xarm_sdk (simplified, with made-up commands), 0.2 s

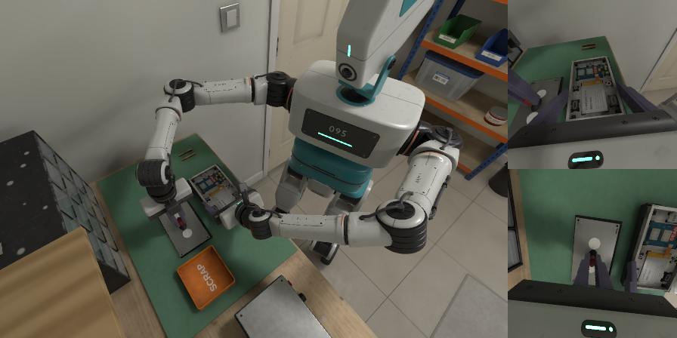R 519 -315 924, 0 0 -100, -93 37 0, 12. L 374 -257 928, -29 -77 -56, -94 35 0, 116. Base. Camera 680 64 1648, -51 -32 -80, -53 85 0
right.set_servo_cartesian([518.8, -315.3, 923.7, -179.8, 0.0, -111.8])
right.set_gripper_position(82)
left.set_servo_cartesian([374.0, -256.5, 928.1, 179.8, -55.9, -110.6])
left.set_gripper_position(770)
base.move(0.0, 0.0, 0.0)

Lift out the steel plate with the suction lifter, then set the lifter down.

right.set_servo_cartesian([518.3, -315.9, 921.7, -175.9, -0.3, -111.8])
right.set_gripper_position(2)
left.set_servo_cartesian([374.5, -256.0, 917.3, 180.1, -54.9, -110.8])
left.set_gripper_position(704)
base.move(0.1, 0.0, 0.0)
